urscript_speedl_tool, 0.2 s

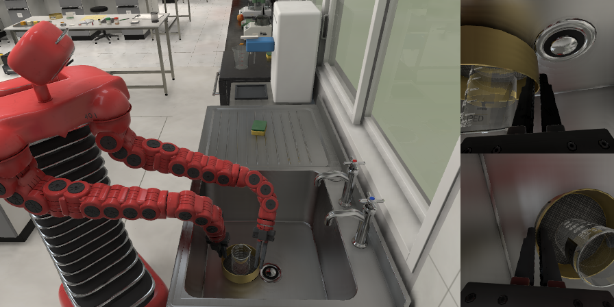R -60 1053 838, 11 98 15, 96 -6 -28, 6. L 77 1064 795, -20 75 -64, 96 1 -29, 7. Camera 1732, -2 57 82, 100 3 0

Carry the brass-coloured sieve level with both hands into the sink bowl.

speedl(in_tool([0.000, 0.000, 0.000, 0.00, 0.00, 0.00]), a=5) # right
rq_move(255) # right
speedl(in_tool([0.003, 0.000, 0.004, 0.00, 0.00, 0.00]), a=5) # left
rq_move(255) # left
